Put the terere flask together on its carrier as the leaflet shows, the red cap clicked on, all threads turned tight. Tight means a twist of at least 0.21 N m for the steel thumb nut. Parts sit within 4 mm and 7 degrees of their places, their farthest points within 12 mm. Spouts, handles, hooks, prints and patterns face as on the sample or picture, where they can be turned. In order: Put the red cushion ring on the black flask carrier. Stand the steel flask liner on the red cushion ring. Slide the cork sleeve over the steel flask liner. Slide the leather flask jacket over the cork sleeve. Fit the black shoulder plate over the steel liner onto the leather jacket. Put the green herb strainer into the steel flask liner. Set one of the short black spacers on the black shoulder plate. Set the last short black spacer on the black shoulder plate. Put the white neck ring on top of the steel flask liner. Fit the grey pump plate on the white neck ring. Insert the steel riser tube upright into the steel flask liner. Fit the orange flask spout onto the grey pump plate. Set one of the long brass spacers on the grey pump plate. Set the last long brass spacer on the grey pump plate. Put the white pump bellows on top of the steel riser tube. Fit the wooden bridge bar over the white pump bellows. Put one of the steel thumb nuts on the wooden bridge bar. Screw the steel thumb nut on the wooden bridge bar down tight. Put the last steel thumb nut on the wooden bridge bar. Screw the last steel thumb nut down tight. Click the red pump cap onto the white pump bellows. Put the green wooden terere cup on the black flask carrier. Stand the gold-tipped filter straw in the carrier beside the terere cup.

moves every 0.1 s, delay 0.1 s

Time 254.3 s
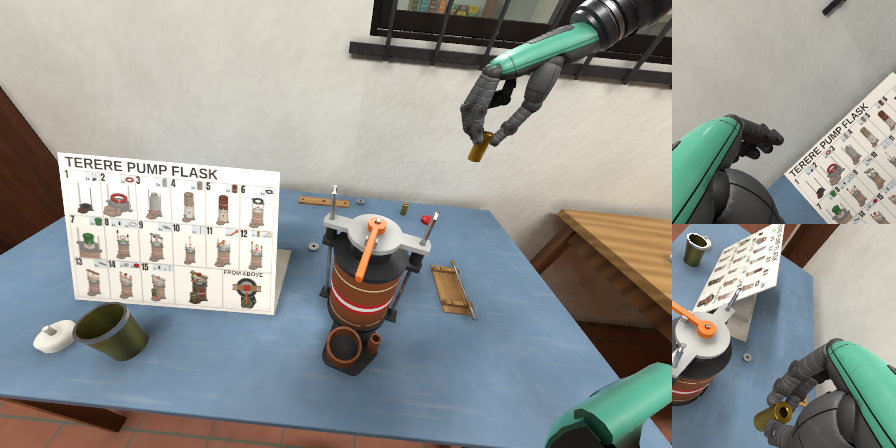C540 R558526336498600500404499528011t515533624i524557626m506559625r490543556l478542551e618525274 L386502278510594533472535410096t515512623i521394624m504394625r487393622l472396602e376538202 E481527

R459501450499481501500
R462505453498482500500
R474513468498488500500
R486519484499494501500
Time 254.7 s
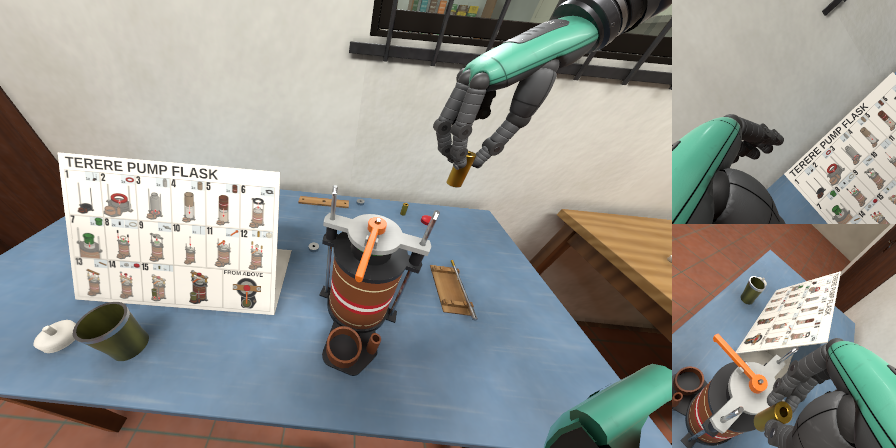C540 R542527316499600498400499502011t515533624i524557626m506559625r490543556l478542551e618526274 L386502278510594533472535410096t515512623i521394624m504394625r487393622l472396602e376538202 E481527

R495514495
R499505499
hold
hold
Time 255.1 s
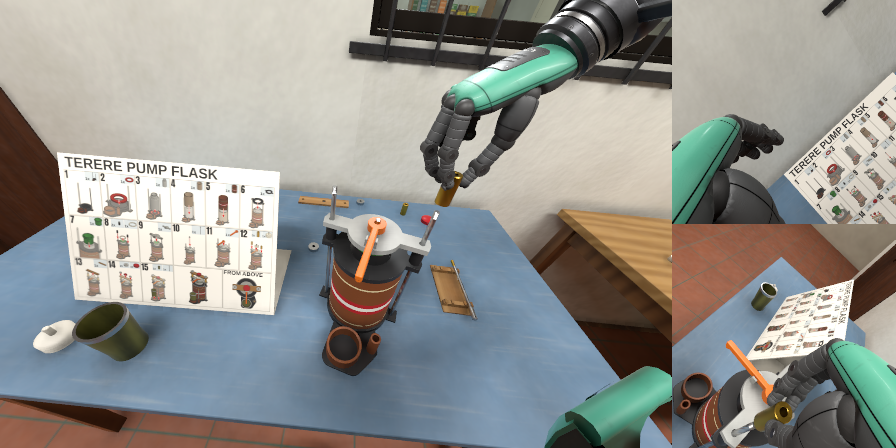C540 R540532314498600498400498499011t515533624i524557626m506559625r490543556l478542551e619528273 L386502278510594533472535410096t515512623i521394624m504394625r487393622l472396602e376538202 E481527

R500506500499500500500
R500512500
R500513500
R500509500
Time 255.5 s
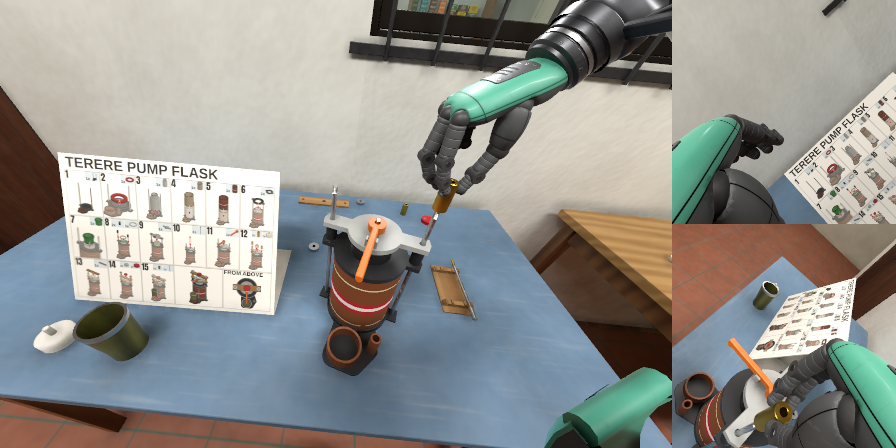C540 R540535314498600497400498499011t515533624i524557626m506559625r490543556l478542551e620528272 L386502278510594533472535410096t515512623i521394624m504394625r487393622l472396602e376538202 E481527

R500504500
hold
hold
R500510500
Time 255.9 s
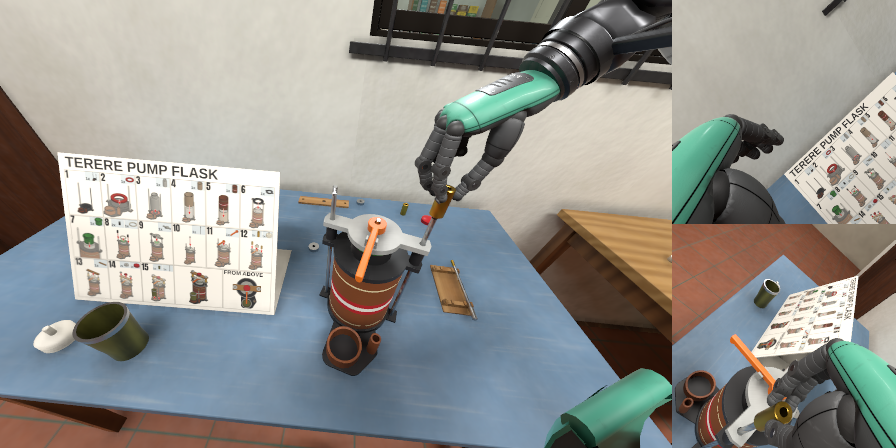C540 R540537314498600497400498499011t515533624i524557626m506559625r490543556l478542551e620529271 L386502278510594534472535410096t515512623i521394624m504394625r487393622l472396602e376538202 E481527

R500520500
R500527499
R500528500
R500524499
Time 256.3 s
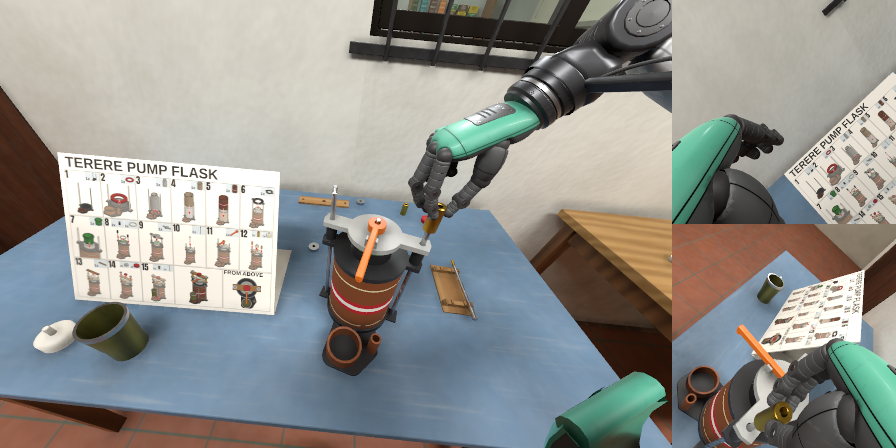C540 R540546314498600497400498499011t515533624i524557626m506559625r490543556l478542551e621532269 L386502278510594533472535410096t515512623i521394624m504394625r487393622l472396602e376538202 E481527

R500517500
R500509500
hold
hold
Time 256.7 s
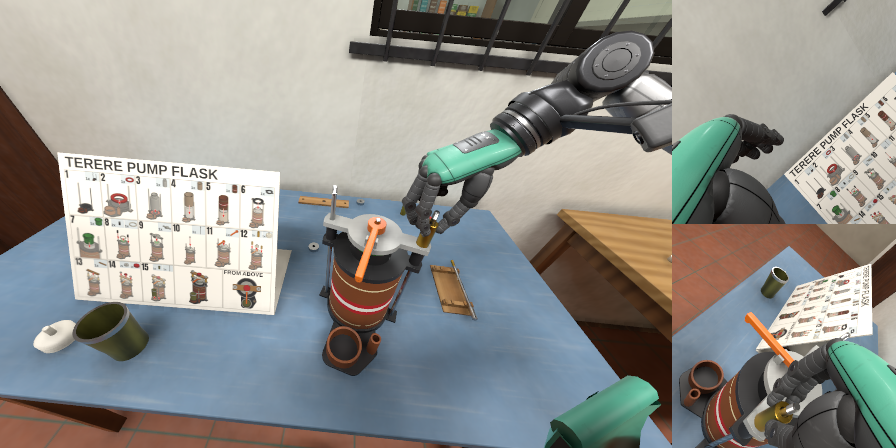C540 R540552314498600497400498499010t515533624i524557626m506559625r490543556l478542551e622534267 L386502278510594534472535410096t515512623i521394624m504394625r487393622l472396602e376538202 E481527

hold
Rt500508498i499496499m500496499
Rt499500500i500499500m500499500
Rt500499500i500501500m500501500
Rt500499500i500502500m500502500
Rt500499500i500503500m500503500
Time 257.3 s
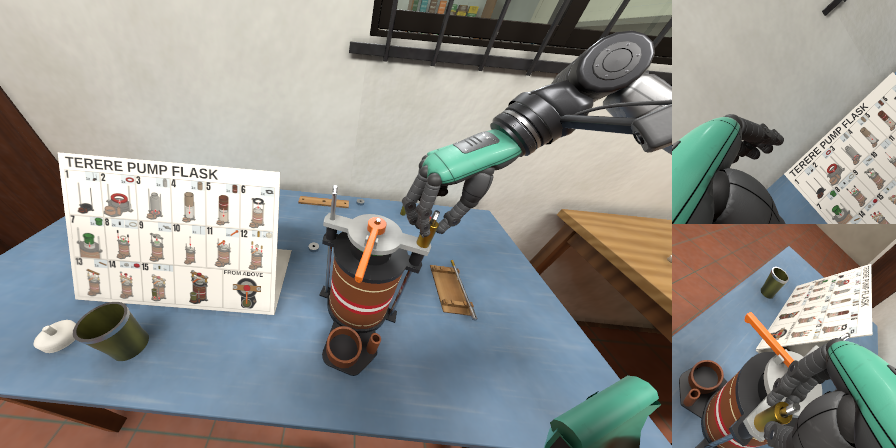C540 R540552314498600497400498499013t515531624i524558626m505560625r490543556l478542551e623534267 L386502278510594533472535410096t515512623i521394624m504394625r487393622l472396602e376538202 E481527

Rt500498500i500503500m500503500
Rt500492500i500510500m500508500r500499502l500499503
Rt500494500r500498506
Rr500500505l501498506
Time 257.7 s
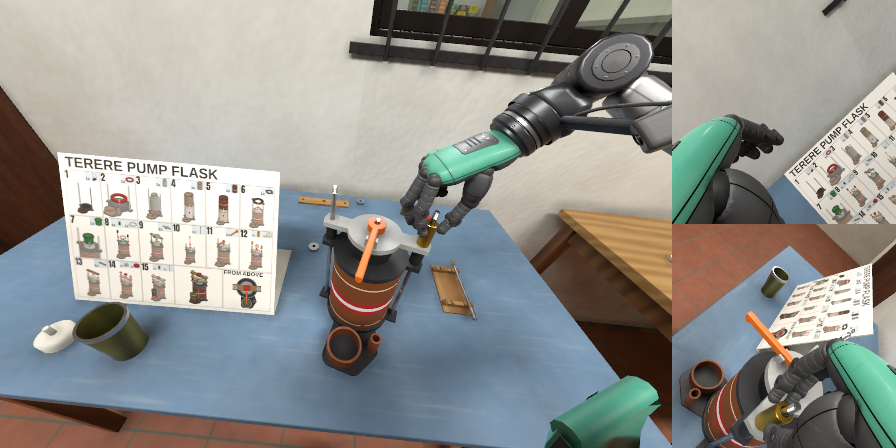C540 R540552314498600497400498499021t515528624i524563626m506565625r490542557l478541552e622534266 L386502278510594533472535410096t515512623i521394624m504394625r487393622l472396602e376538202 E481527

Rm501501500r500499503
Rr500500502l500500503
Rr500500502l500500502
R500494500r500500502
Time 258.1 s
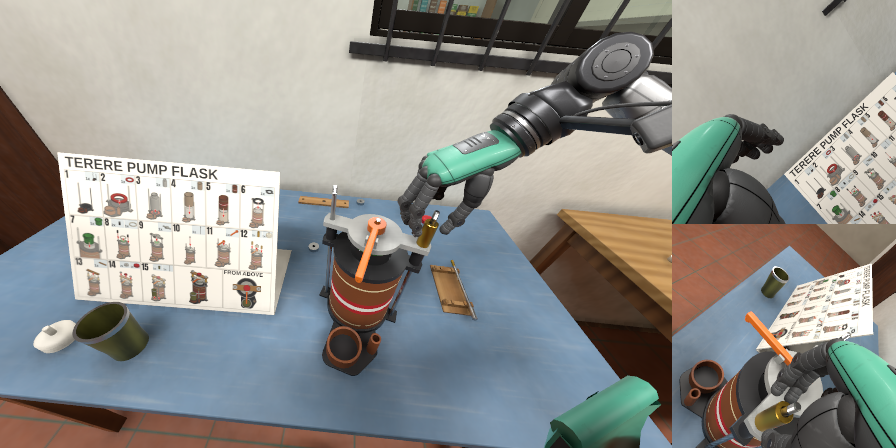C540 R540552314498600497400498499031t514524624i524569626m506569625r490541562l478539557e622534266 L386502278510594534472535410096t515512623i521394624m504394625r487393622l472396602e376538202 E481527

R500485500r500500502
R500478500r500500502l501500501
R500476500
R500481500r500499501
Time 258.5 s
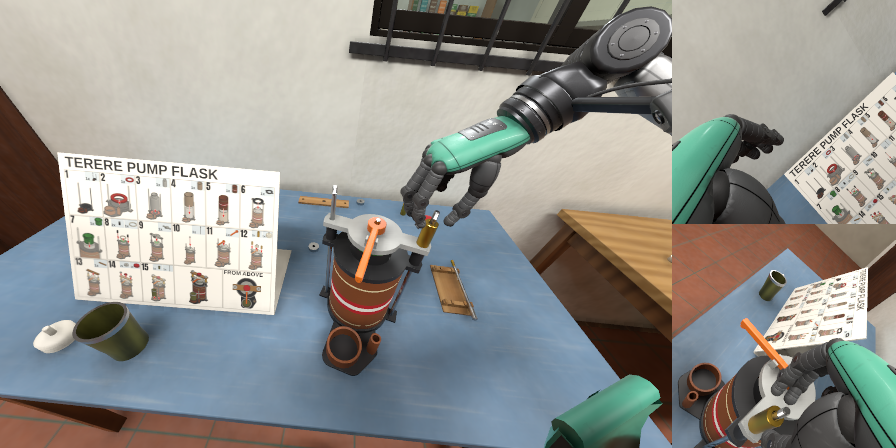C540 R540547314498600497400498499031t514524624i524570626m507569625r490541565l478539559e622532268 L386502278510594533472535410096t515512623i521394624m504394625r487393622l472396602e376538202 E481527

R500490500r500499501
hold
hold
hold
R503500511500504500500t501497500i500504500m500504500
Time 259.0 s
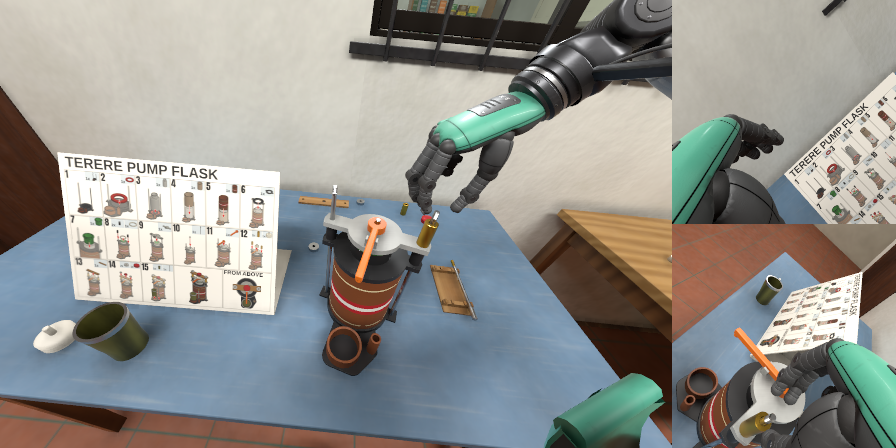C540 R540542314498600497400498499031t514524624i524570626m507569625r490540566l479539559e621531270 L386502278510594533472535410096t515512623i521394624m504394625r487393622l472396602e376538202 E481527

R507500524500510500500
R513500541500516500500
R517500553500521500500
R519500560501524500500t500499500
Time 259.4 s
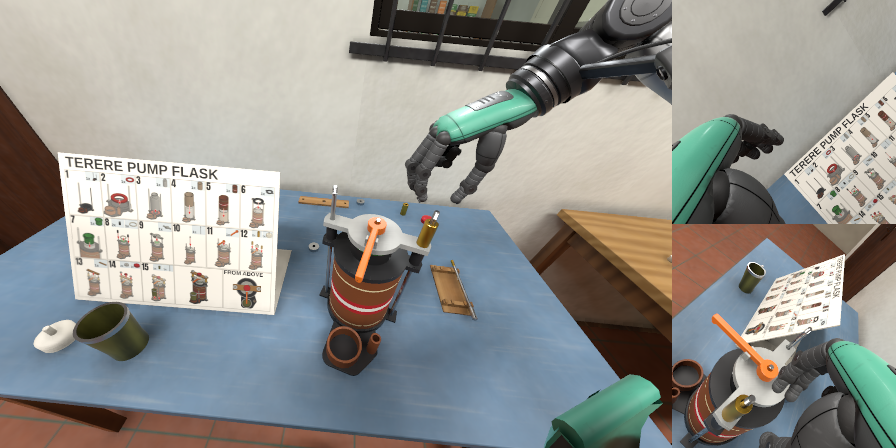C540 R542542323498600497401498512037t515521624i524573626m507573625r490540566l479539559e620531271 L386502278510594534472535410096t515512623i521394624m504394625r487393622l472396602e376538202 E481527

R520500563501525499500e490492514
R520500563501525499500e488489517
R519499563501525499500e486488518
R519500563501525499500e484488519
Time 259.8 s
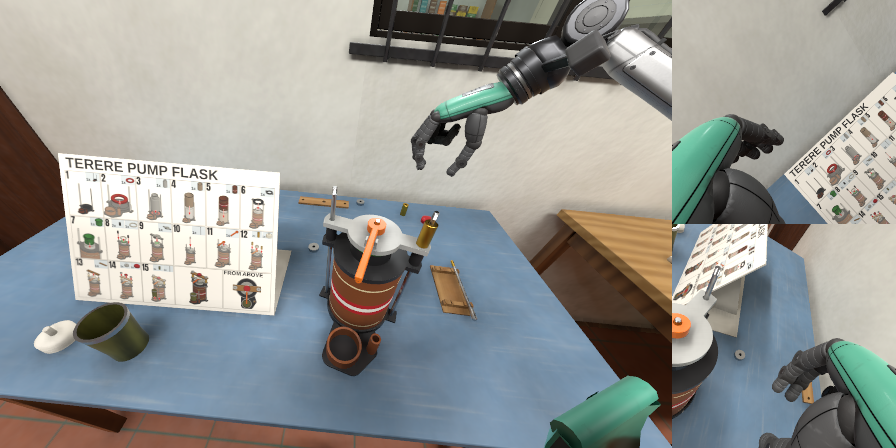C540 R551542349497600498411499545038t515520624i524573626m507573625r490540566l479539559e616528278 L386502278510594533472535410096t515512623i521394624m504394625r487393622l472396602e376538202 E481527

R520501564501526499500
R519505563501527499500
R518512560501527499500
R516527552502527499500
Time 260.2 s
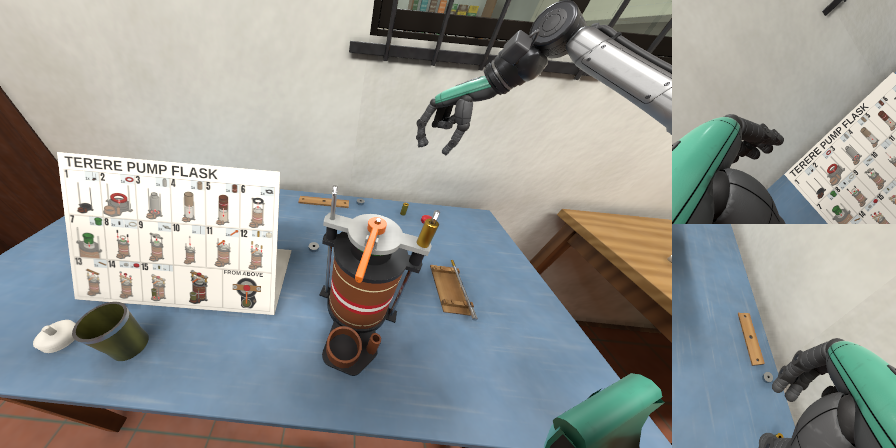C540 R559543376497600498434500575038t515520624i524573626m507573625r490540566l479539559e608522287 L386502278510594534472535410096t515512623i521394624m504394625r487393622l472396602e376538202 E481527

R514543544501528499500
R511555536501527498500
R509558531501526498500e489508511
R508560529501526499500e485508513
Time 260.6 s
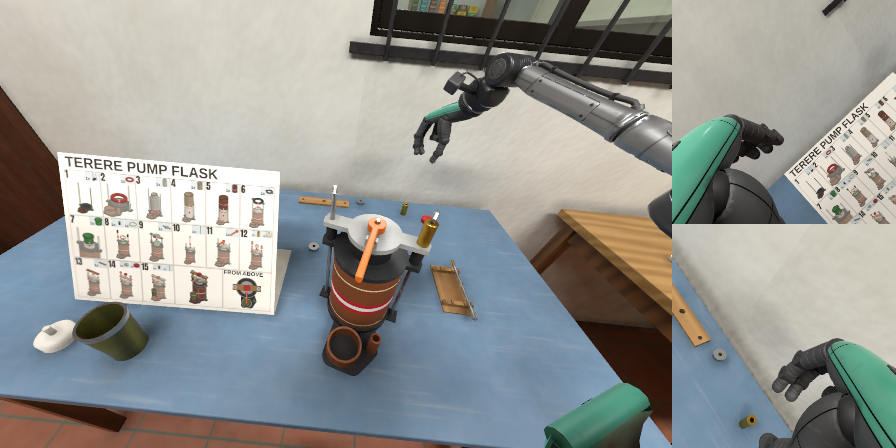C540 R565559395499600499467500594038t515520624i524573626m507573625r490540566l479539559e601524294 L386502278510594534472535410096t515512623i521394624m504394625r487393622l472396602e376538202 E481527

R508559528501525499500
R507559526500524499500
R507557523500521499500
R505546515501514499500
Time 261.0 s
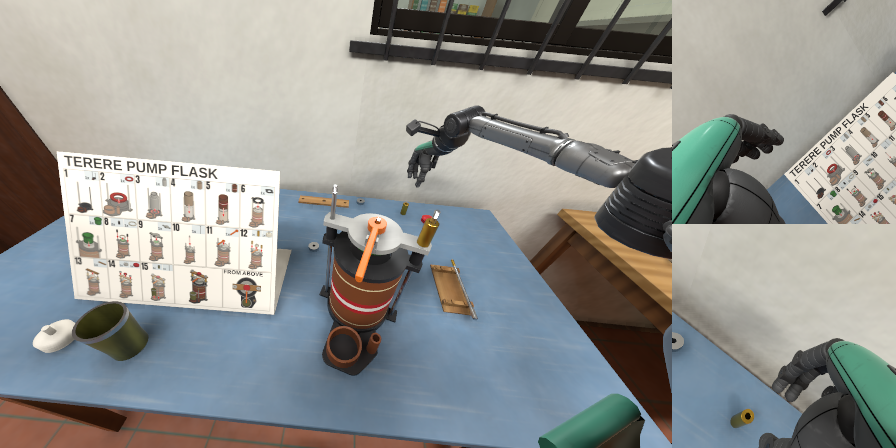C540 R568583406500600499502501600038t515520624i524573626m507573625r490540566l479539559e593529301 L386501278510594534472535410096t515512623i521394624m504394625r487393622l472396602e376538202 E481527

R502533507501507500500
R500517502
R500506500
hold
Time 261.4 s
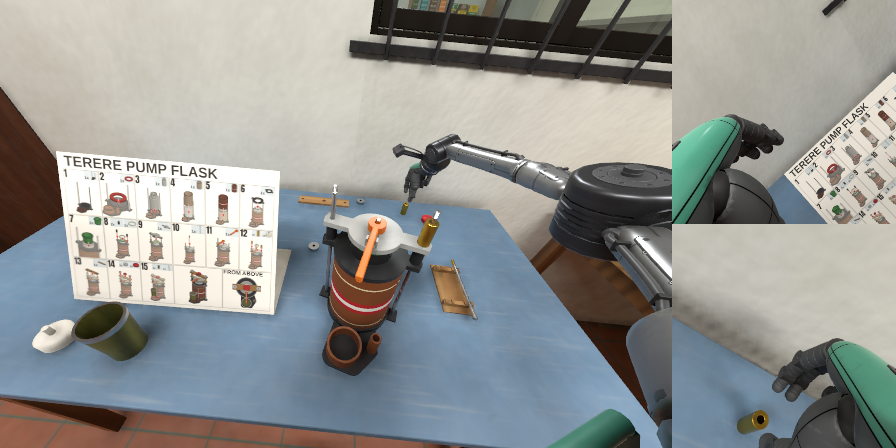C540 R570598410500600499516501599038t515520624i524573626m507573625r490540566l479539559e586535305 L386502278510594533472535410096t515512623i521394624m504394625r487393622l472396602e376538202 E481527

hold
R500507500
R499514500
R499518500
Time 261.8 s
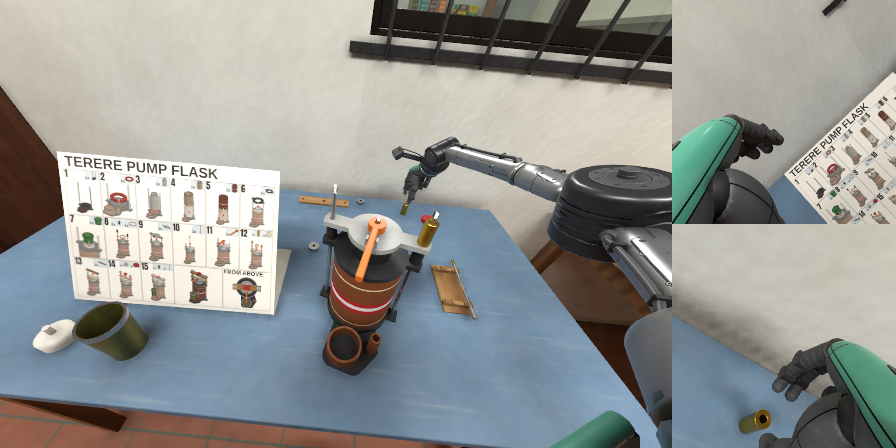C540 R570600411500600500516501599038t515520624i524573626m507573625r490540566l479539559e586535305 L386502278510594534472535410096t515512623i521394624m504394625r487393622l472396602e376538202 E481527

R499518500501500499500e495504502
R500515500
R501512499
R501508499
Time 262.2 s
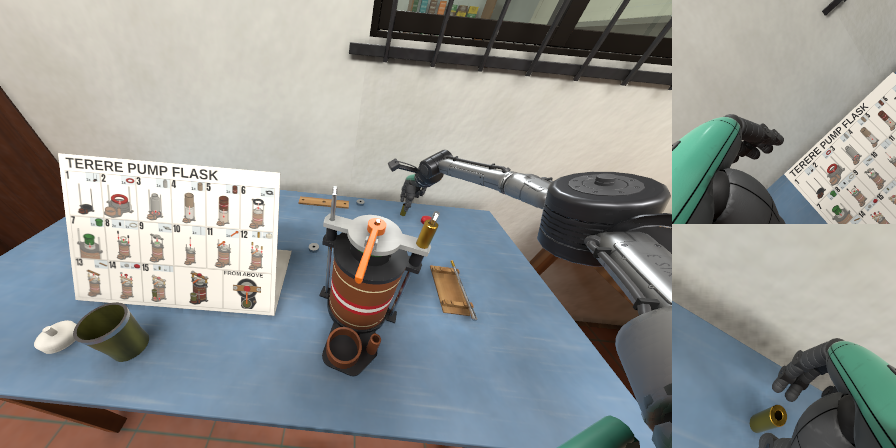C540 R569608411501600500516500599038t515520624i524573626m507573625r490540566l479539559e584538306 L386502278510594533472535410096t515512623i521394624m504394625r487393622l472396602e376538202 E481527

hold
hold
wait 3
Rt500505500i500493500m500495500
hold
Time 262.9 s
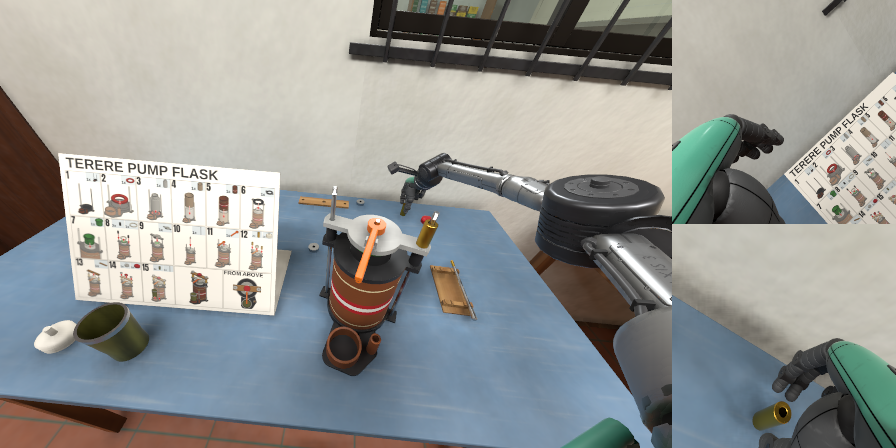C540 R569609411501600500516500599038t515520624i524573626m507573625r490540566l479539559e584539306 L386502278510594533472535410096t515512623i521394624m504394625r487393622l472396602e376538202 E481527

Rt500505500i500493499m500495500
Rt500504500i500493499m500495500
Rt500504500i500494500m500495500
Rt500504500m500495500
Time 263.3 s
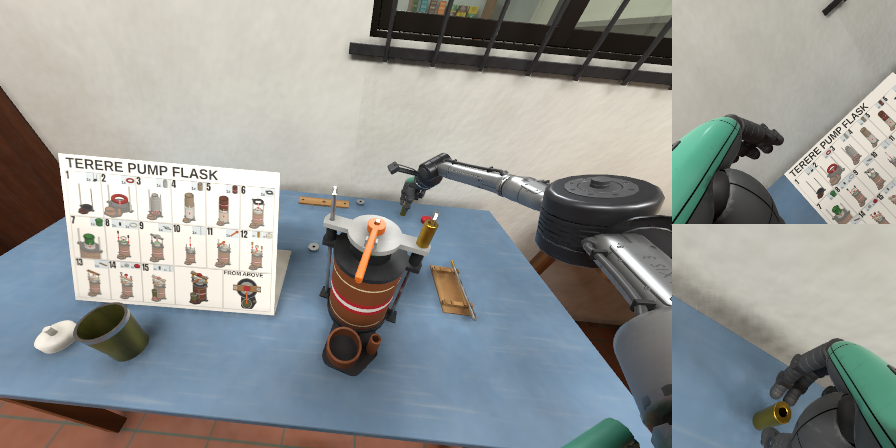C540 R569609411501600500516500599025t515526624i524565625m507567625r490540566l479539559e584539306 L386502278510594533472535410096t515512623i521394624m504394625r487393622l472396602e376538202 E481527

Rt500504500i500495500m500495500
Rt500504500i500494500m500495500
Rt500505500i500494500m500495500
Rt500501500i499498500m500499500
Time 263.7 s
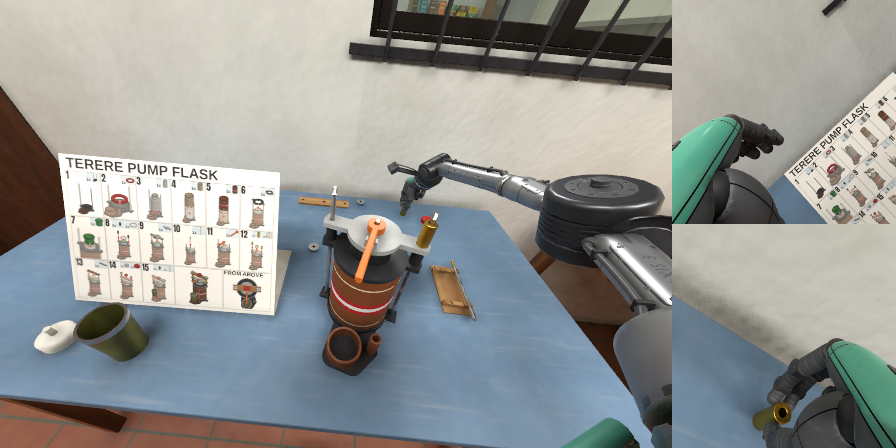C540 R569609411501600500516500599015t515530625i524559626m507561626r490540566l479539559e584539306 L386502278510594533472535410096t515512623i521394624m504394625r487393622l472396602e376538202 E481527

Rt500508498i499497498m500497498r500500499l500500499
Rt501515495i498494497m499494497r500500497l500500497
Rt502518494i498492497m499492496
Ri498492497r500500497l501500497
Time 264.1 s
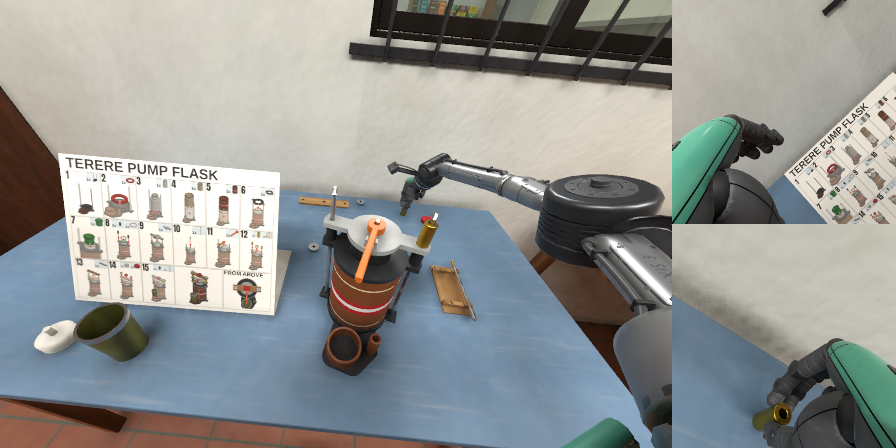C540 R569609411501600500516500599012t515532624i524557625m506560625r490540565l479539558e584539306 L386502278510594533472535410096t515512623i521394624m504394625r487393622l472396602e376538202 E481527

Rt502517495i498490497m500491496r500500497
Rl501501498
R500495500r500500497l500500498
R500485500
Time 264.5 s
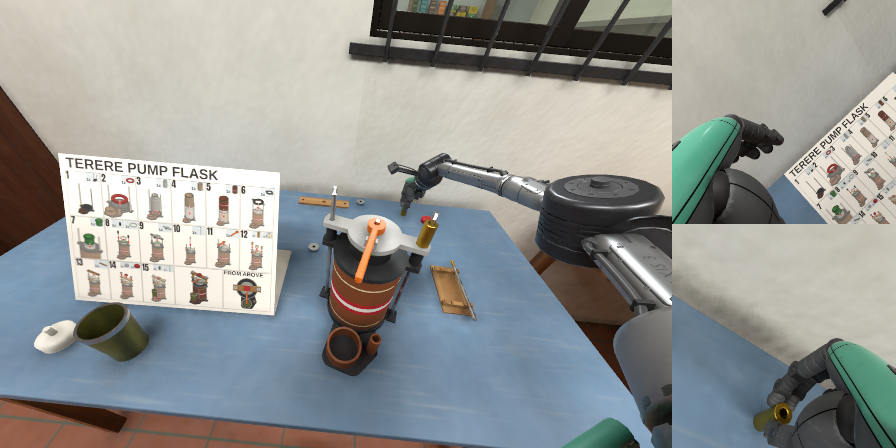C540 R569609411501600500516500599011t515532624i524557626m507559625r490540561l479540555e584539306 L386502278510594533472535410096t515512623i521394624m504394625r487393622l472396602e376538202 E481527

R500477500r500501497l500500498
R500474499
R500480499
Rt501517494r500501498l500501499
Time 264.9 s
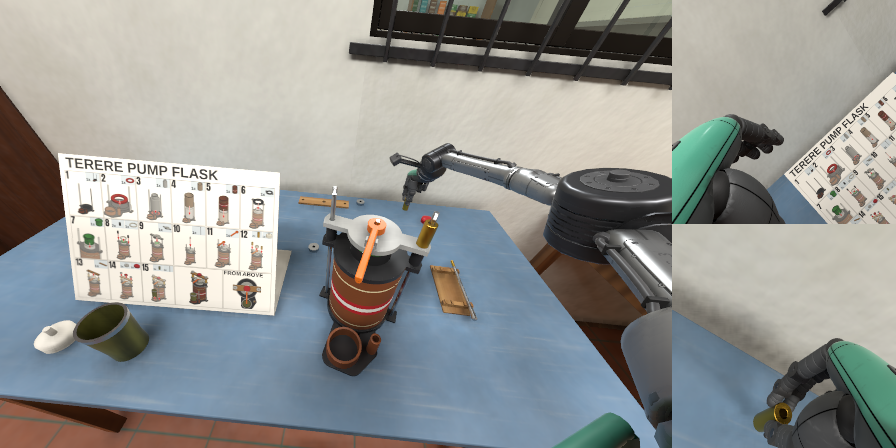C540 R570601411501600500516500599011t515532625i524557626m507559625r490541558l479540553e586536305 L386502278510594533472535410096t515512623i521394624m504394625r487393622l472396602e376538202 E481527

R500498500
hold
Rt502517494r499501499l500501499
R497495496500499500500
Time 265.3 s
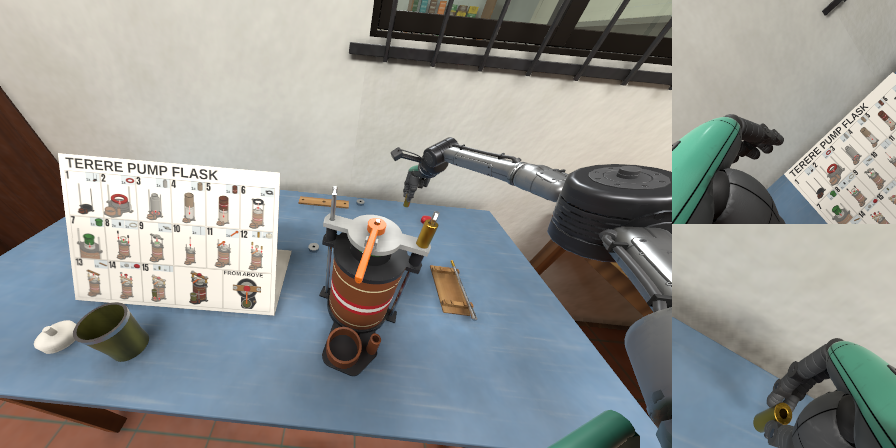C540 R569599411501600500516500599011t515532624i524557626m507559625r490541556l478541552e586535305 L386502278510594533472535410096t515512623i521394624m504394625r487393622l472396602e376538202 E481527

R492490489500496500500
R484481479500493500500
R476472469500489501500
R470466462500486501500e529484480
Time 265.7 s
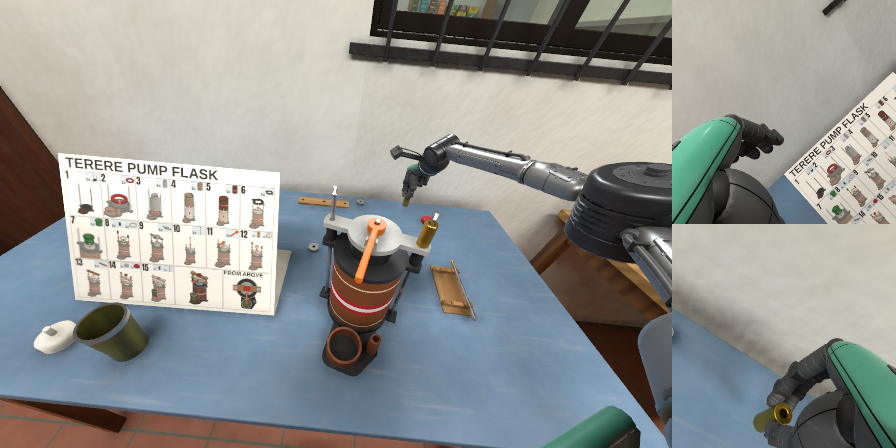C540 R566595406501600500510500599011t515532624i524557626m507559625r490542556l478542551e591533302 L386502278510594533472535410096t515512623i521394624m504394625r487393622l472396602e376538202 E481527

R468464459500485500500e526485479
R467463458499485500500e521490482
R467462457499485501500e518491483
R467463457499485501500
